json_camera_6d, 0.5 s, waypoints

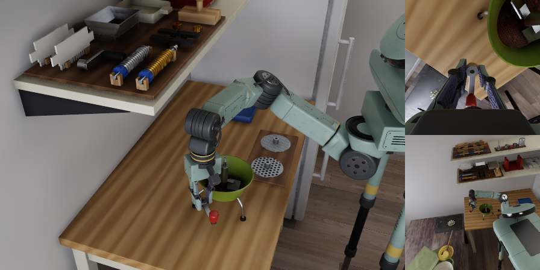R 1 174 1152, 0 82 58, 92 -23 33, 24. Base. Camera 945, 0 -82 -57
{"arm": {"position": [0.001, 0.174, 1.152], "rotation": [-0.402, -0.528, 0.748, 0.916, -0.234, 0.327], "gripper": 0.024}, "base": [0.000, 0.000, 0.000]}

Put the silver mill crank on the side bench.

{"arm": {"position": [-0.034, 0.262, 1.196], "rotation": [0.035, -0.570, 0.821, 0.999, 0.023, -0.027], "gripper": 0.000}, "base": [0.000, 0.000, 0.000]}
